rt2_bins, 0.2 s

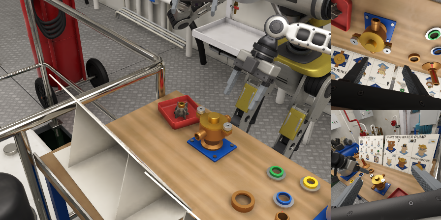R 423 -97 339, 73 61 -29, 64 -77 -1, 110. L 497 182 191, 50 -4 -86, -4 100 -7, 77. Base. Camera 1190 721 777, -50 -63 -59, -78 63 -1

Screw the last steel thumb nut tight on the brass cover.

0 128 128 128 128 128 128 0 114 129 136 125 100 128 70 128 128 128
